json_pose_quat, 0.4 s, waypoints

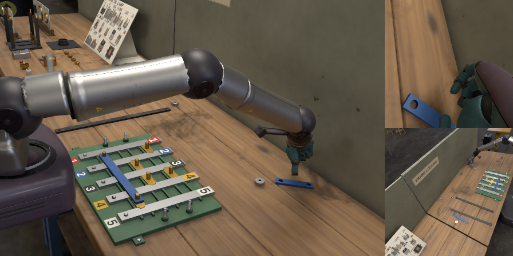R 795 -24 45, 13 -12 -99, 66 75 0, 20, tips 17 22 107, 17 71 108, 6 43 74, -10 40 66, -21 39 60. Base. Camera -36 -765 702, 48 75 -45, 86 -52 5
{"arm": {"position": [0.795, -0.024, 0.045], "rotation": [0.080, 0.351, 0.932, -0.031], "gripper": 0.020, "thumb": [0.017, 0.022, 0.107], "index": [0.017, 0.071, 0.108], "middle": [0.006, 0.043, 0.074], "ring": [-0.010, 0.040, 0.066], "little": [-0.021, 0.039, 0.060]}, "base": [0.000, 0.000, 0.000]}

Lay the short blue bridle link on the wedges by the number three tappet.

{"arm": {"position": [0.794, -0.035, 0.038], "rotation": [0.081, 0.351, 0.932, -0.030], "thumb": [0.016, 0.022, 0.107], "middle": [0.006, 0.044, 0.074], "little": [-0.021, 0.039, 0.059]}}
